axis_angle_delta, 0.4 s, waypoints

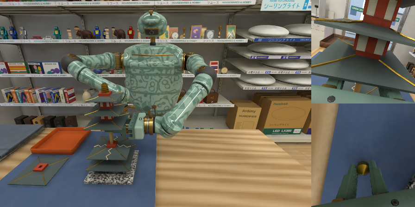R 419 -114 46, -1 -1 -100, 81 59 -1, 21. L 610 -83 201, 9 -100 0, -100 -9 1, 45. Base. Camera 1048 128 459, -93 -11 -36, -11 99 0

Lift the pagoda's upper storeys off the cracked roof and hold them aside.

right position: 0.0 -0.1 -0.9; rotation: 0.34 -0.84 -0.43 0.3; gripper: 1.3
left position: 0.0 0.0 7.0; rotation: -0.55 -0.45 -0.71 0.1; gripper: 3.5
base: 0.0 0.0 0.0
